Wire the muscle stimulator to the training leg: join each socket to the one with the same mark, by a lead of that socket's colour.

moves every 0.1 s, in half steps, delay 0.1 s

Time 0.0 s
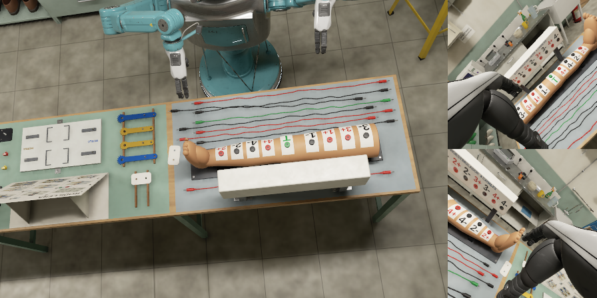C570 R419858433500600500497500400096t515488623i521606624m504606625e359839486 L533843459500600500504500600096t515512623i521394624m504394625e565853510

hold
R500502500 L500502500
Re498496500 Le503498504
R500502498e496492501 L500502498e505494507
Re494486503 Le510490510
Re492482503 Le512490512
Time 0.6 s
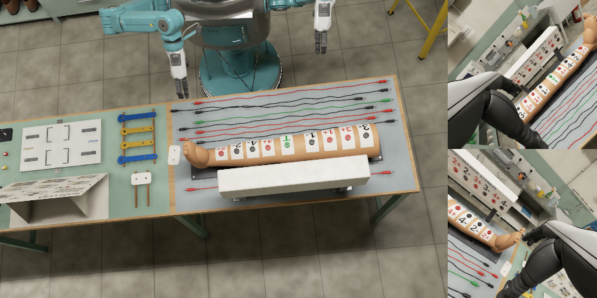C570 R419858433500600500497500400096t515488623i521606624m504606625e358838487 L532843459500600500504500600096t515512623i521394624m504394625e566852512

R500502500e493480505 Le513488514
Re493478505 Le513486518
Re493476505 Le514484520
Re493474505 Le514482520
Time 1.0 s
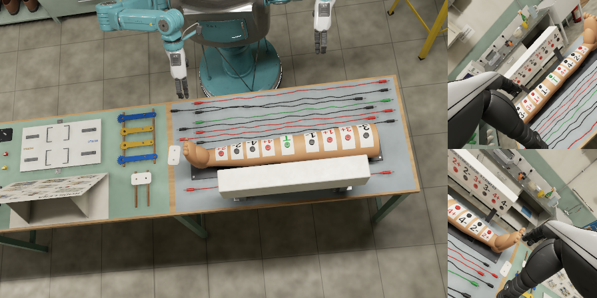C570 R419858433500600500497500400096t515488623i521606624m504606625e357833488 L532843459500600500504500600096t515512623i521394624m504394625e569849515

Re493474505 Le514482520
Re493474505 Le512480520
R500500500e495474505 L500500500e512480520
Re495476505 Le509482517
